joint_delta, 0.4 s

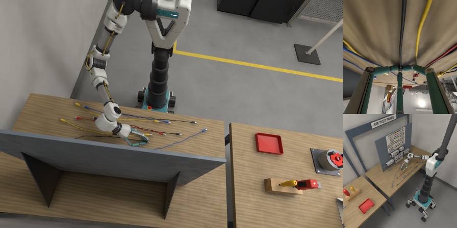R joints 25 29 -36 92 76 -69 -123, 544 -24 814, 4 74 -68, -88 35 33, 13, tips 0 -10 199, 9 9 198, -14 8 199. Torso joints 456. Base. Camera 911 23 1964, -45 7 -89, -10 99 13

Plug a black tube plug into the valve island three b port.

R487518513559480502569487t500508497i493487495m500500500
